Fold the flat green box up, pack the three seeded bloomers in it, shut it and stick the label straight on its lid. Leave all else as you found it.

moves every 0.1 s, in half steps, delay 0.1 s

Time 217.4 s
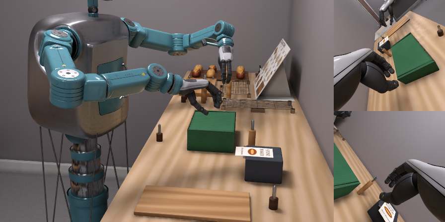C517 R537603600559581505579441518026t515526624i521567625m504567626e429581552 L556600702501600496495504600020t515471624i521436625m505436625e511575777

R535508432509544465500
R527526440508538468500
R521554450506528476500 L500500500
R511572466504518486500e488566545
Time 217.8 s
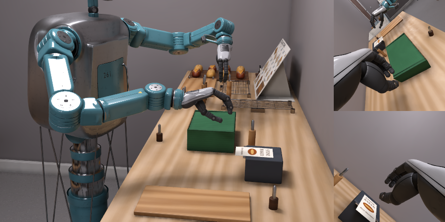C517 R545606586576565490564424493026t515526624i521567626m504567626e427600561 L555600703500600500498500600020t515471624i521436625m505436625e511575776

R502572486e489546534
R496550498
R497524503
hold
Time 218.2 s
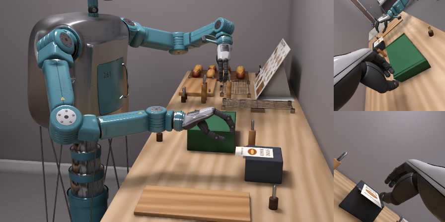C517 R545619582577562486561421489026t515526624i521567626m504567626e425607566 L555600703500600500498500600020t515471624i521436625m505436625e511575776

hold
hold
R500508500
R502518501
R501526503
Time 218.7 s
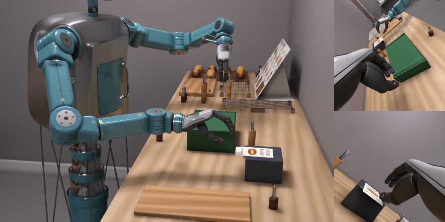C517 R545620583577562486561421489026t515526624i521567626m504567626e425608567 L555600703500600500498500600020t515471624i521436625m505436625e511575776

R501530503
R501534503
R505534504
R513528500
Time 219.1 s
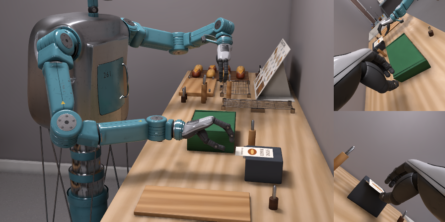C517 R546627583577562486561421489026t515526624i521567626m504567626e424612572 L555600703500600500498500600020t515471624i521436625m505436625e511575776

R523518497e521506516
R530510496e528500511
R531502494
R527500495
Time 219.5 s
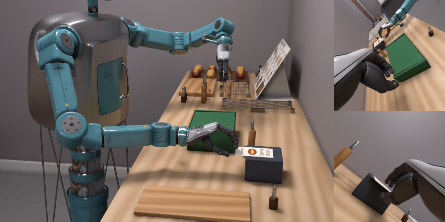C517 R551631583577562486561421489026t515526624i521567626m504567626e429613574 L555600703500600500498500600020t515471624i521436625m505436625e511575776

R520498496
R510500498
hold
hold
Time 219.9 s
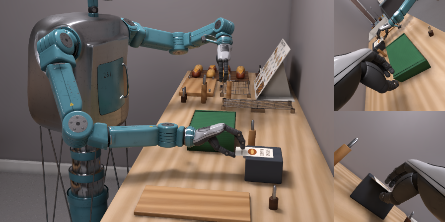C517 R554630582577562486561421489026t515526624i521567626m504567626e432612575 L555600703500600500498500600020t515471624i521436625m505436625e511575776

hold
Rt500505500i500495500m500495500
hold
Rt500505500i500494500m500494500
Rt500504500i500494500m500494500
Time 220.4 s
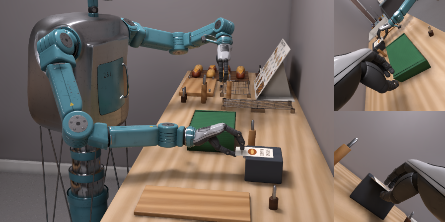C517 R554630582577562486561421489017t515531624i521562626m504562626e432612575 L555600703500600500498500600020t515471624i521436625m505436625e511575776

Rt500504500i500494500m500494500
Rt500504500i500494500m500494500
Rt500504500i500494500m500494500
Rt499505500i500494500m500494500
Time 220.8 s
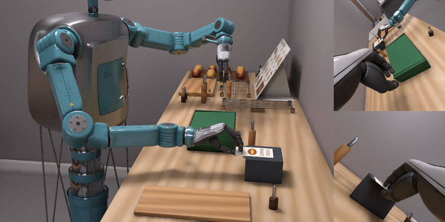C517 R554630582577562486561421489005t516535625i521555626m504556626e432612575 L555600703500600500498500600020t515471624i521436625m505436625e511575776

Rt499505500i500495499m500499499
Rt500503499i500497499m500497499
Rt501509497i500494498m500495498
hold
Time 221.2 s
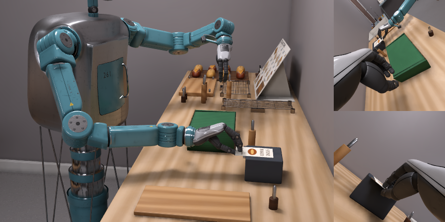C517 R554630582578562486561421489003t515535625i521553626m504554626e432612575 L555600703500600500498500600020t515471624i521436625m505436625e511575776

R500502500500502500500m500496498
Ri499495498
Ri499494498
Rt500509497i499493497m500495498
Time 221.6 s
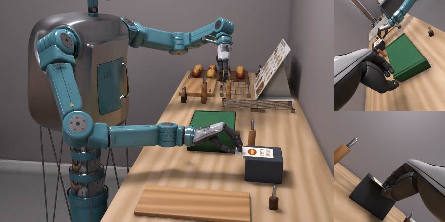C517 R554630582578561486560421489002t515536625i521552626m504554626e432613576 L555600703500600500498500600020t515471624i521436625m505436625e511575776

Rt501510497
hold
Rt501512496i499492497m501494497
hold
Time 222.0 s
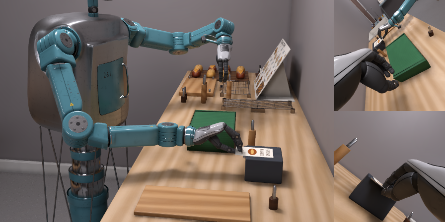C517 R554630582578561486560421489001t515537624i521552626m504554626e432613576 L555600703500600500498500600020t515471624i521436625m505436625e511575776

R503500499t501513496i499490496m501493497
R503494499t501514495
R505484498t501515495i499489496m500493497
R507476499t501514495i499488495
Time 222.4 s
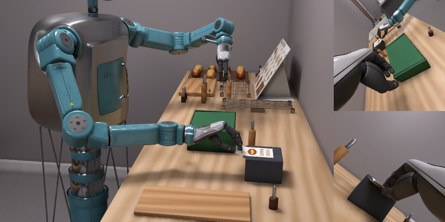C517 R555628582578561486560421489000t515539624i520551626m505552625e432612575 L555600703500600500498500600020t515471624i521436625m505436625e511575776

R510470498t502515494i499487494m500493496
R510466498t502515494i500486494
R510468498t502516494i500486494
R512468497
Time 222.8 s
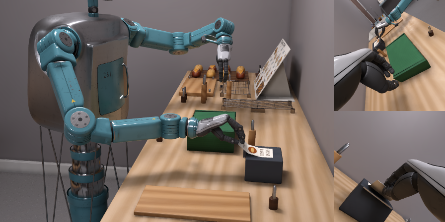C517 R557621581577562486560421488000t516540623i523550625m504551625e435608572 L555600703500600500498500600020t515471624i521436625m505436625e511575776

R512468499t501518492i497485493m500493496
R512468499
R514470498t503520492i500483492m501492496e517476486
R517470497
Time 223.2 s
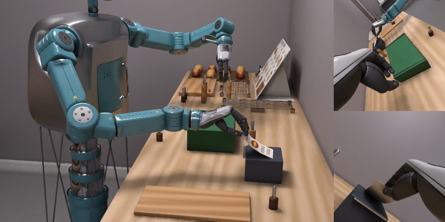C517 R560615581577562486560421489000t514541623i517550625m504551624e438604569 L555600703500600500498500600020t515471624i521436625m505436625e511575776

R512450497t504521491i502481491
R503414499t503522490m500491495
R484392506
R457396518t503523489e483444455
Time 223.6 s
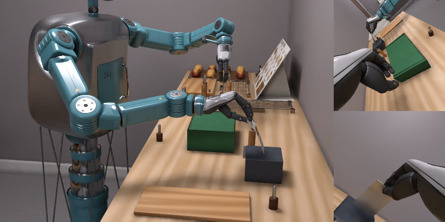C517 R560598581578561486560421488000t515541623i521550625m504551625e440595564 L555600703500600500498500600020t515471624i521436625m505436625e511575776

R447424544500498500500e484462468
R457456579e505492498
R473482608e529516524
R485494621
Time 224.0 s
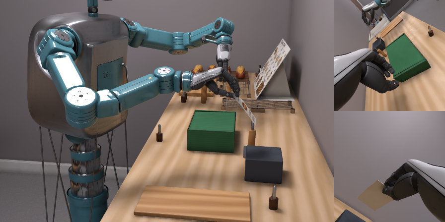C517 R551587596578561486560421489000t515541623i521550625m504551625e441592562 L555600703500600500498500600020t515471624i521436625m505436625e511575776

R489500620500498500500
R489502620
R489504620e554526569
R489506620e553522572
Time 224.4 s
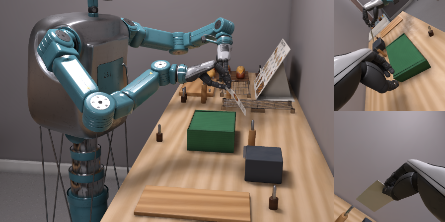C517 R548588622578562487561421489000t515541623i521550625m504551625e452599575 L555600703500600500498500600020t515471624i521436625m505436625e511575776

R490512619500498500500e548522579
R491520617e540524586
R491534612e529526586
R492550604e516528580
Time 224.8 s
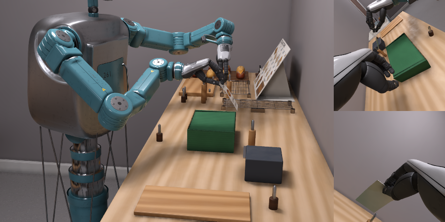C517 R546592647578562487561421490000t515541623i521550625m504551625e460604593 L555599703500600500498500600020t515471624i521436625m505436625e511575776

R494560576t503522490i498480490
R497562536
R499548506
R499524497 L500500500
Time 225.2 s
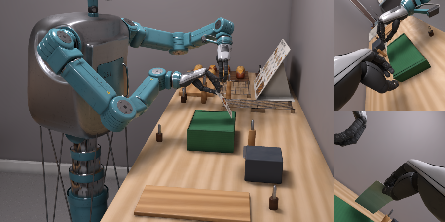C517 R545604657578561487561421490000t515541623i521550625m504551625e459609602 L555600703500600500498500600020t515471624i521436625m505436625e511575776

hold
hold
hold
R498508499
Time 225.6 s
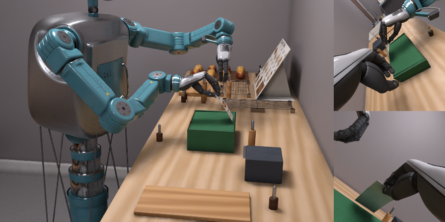C517 R545605657578561488561421490000t515541623i521550625m504551625e459609601 L555600703500600500498500600020t515471624i521436625m505436625e511575776

R493516501
R485522504
R479524503
R476524504e487510494
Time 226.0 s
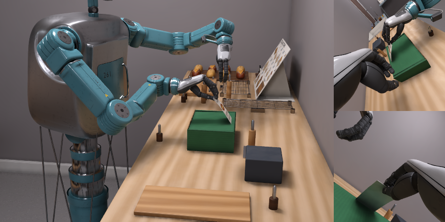C517 R542609658578561487561421490000t515541623i521550625m504551625e456612601 L555600703500600500498500600020t515471624i521436625m505436625e511575776

R476526504 L500500496
R476526504 L500506480
R476528504 L499512460
R479528502 L497518439
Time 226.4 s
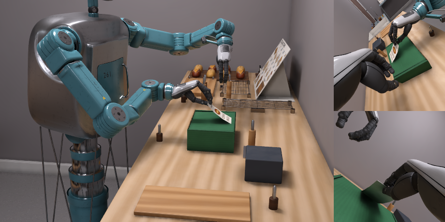C517 R537614659578561488561421490000t515541623i521550625m504551625e453614601 L555601699500600500498500600020t515471624i521436625m505436625e513576773

R484530501 L497522428
R485532504 L497522424
R486532502 L498524422
R490526502 L496524421
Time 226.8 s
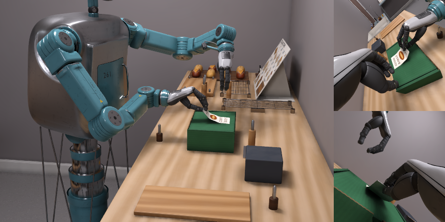C517 R533621659578561487561421490000t515541623i522550625m504551625e449617601 L554606683499600500498500600020t515471624i521436625m505436625e518580762

R493520501e496500498 L495528423
L494532427
L493538429
L491544432
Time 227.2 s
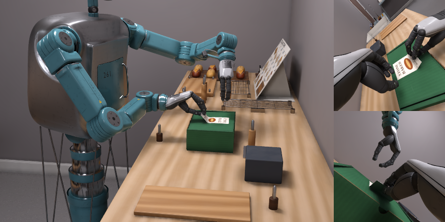C517 R532623659578561487561421490000t515541623i522550625m504551625e449617601 L553613667499600500498500600020t515471624i521436625m505436625e521584750

R500500500 L491546439
L491538452
L494528464
L498516481
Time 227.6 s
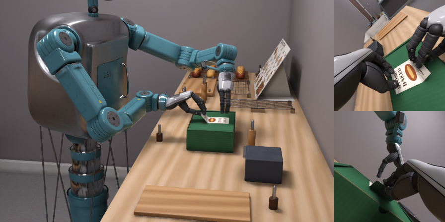C517 R532624659578561487561421490000t515541623i522550625m504551625e449617601 L551621656499600500498500600020t515471624i521436625m505436625e521588741

hold
hold
hold
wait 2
L500498500
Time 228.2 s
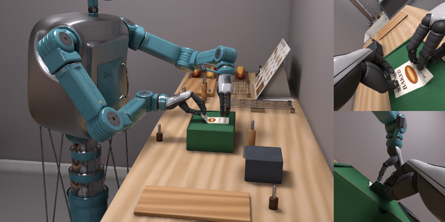C517 R532624659578561487561421490000t515541623i522550625m504551625e449617601 L552622656500600500498500600020t515471624i521436625m505436625e521588741

hold
Rt502521491i497479489
hold
hold
L500508500
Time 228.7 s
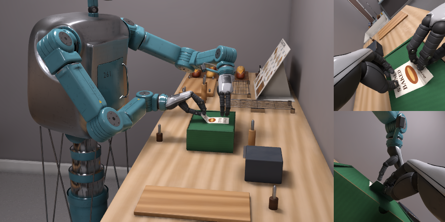C517 R532624659578561487561421490000t515541623i521550625m504551625e449617601 L552621656500600500498500600020t515471624i521436625m505436625e521588741

L500518500
L500522500
L500520500
L500518500
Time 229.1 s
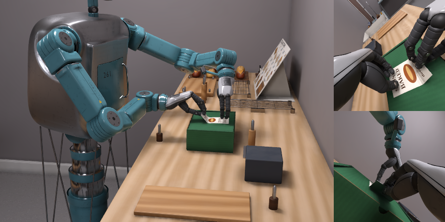C517 R532624659578561487561421490000t515541623i521550625m504551625e449617601 L552625656500600500498500600020t515471624i521436625m505436625e520590741

L500516500
L500512500
L500514500
hold
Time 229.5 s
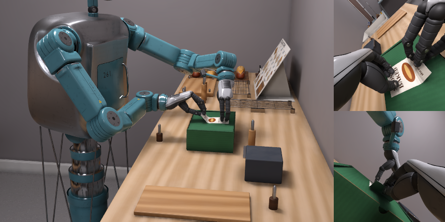C517 R532624659578561487561421490000t515540623i521549625m504551625e449617601 L552626655500600499498501600020t515471624i521436625m505436625e520590741

Li500499500m499499500
hold
hold
Rt501511496i499489495m501495498
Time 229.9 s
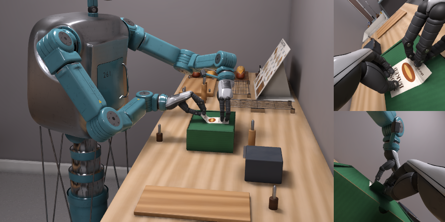C517 R532624659578561487561421490000t515540623i521549625m504551625e449617601 L552626655500600500498500600020t515471624i521436625m504436625e520590741

Rt501500500i500499500m500499500 Li500499501
Rt500499500i500501500m500501500 Lm500499501
Rt500499500i499502500m500502500
Rt500498500i500503500m500503500
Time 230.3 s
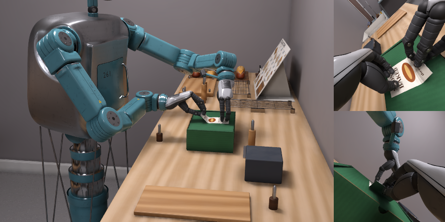C517 R532623659578561488561421490000t515538624i522550625m504551625e449617601 L552626655500600499498501600020t515472624i521437625m504436625e520590741

Rt500498500i500506501m500503500 Lt499498500i500498500
Rt500492500i501515500m500510500 Lm501499500
Rt500490500i500517500
Rt500490500i500510499m500507500
